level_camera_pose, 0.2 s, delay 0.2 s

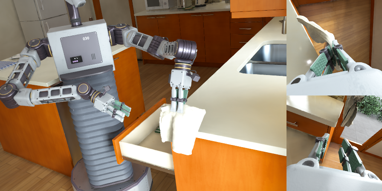R -181 598 1214, 79 44 -43, -48 0 -88, 41. L 63 506 1011, -25 90 -36, -49 -44 -75, 3. Camera 1546, -6 39 92, 99 14 0
R455650553579544457452500412041 L516626503475590464451456425003

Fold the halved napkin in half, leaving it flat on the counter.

L517642505475590464451456425002
